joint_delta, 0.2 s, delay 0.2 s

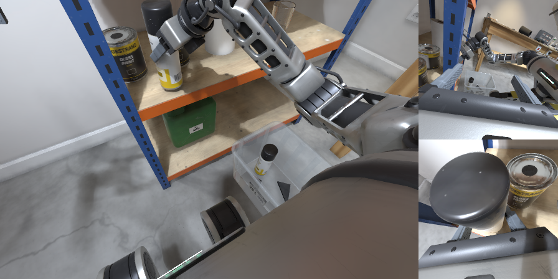R joints 46 35 -28 110 -132 83 14, 554 -161 636, 65 34 -69, 46 -89 0, 65. L joints 51 29 -15 95 -59 89 -35, 427 92 787, -20 -97 -15, -97 17 14, 110. Torso joints 16. Camera 104 -35 880, 51 -28 -81, -49 -87 0

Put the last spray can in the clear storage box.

R444591608632600561520490 L499500500501500500500500
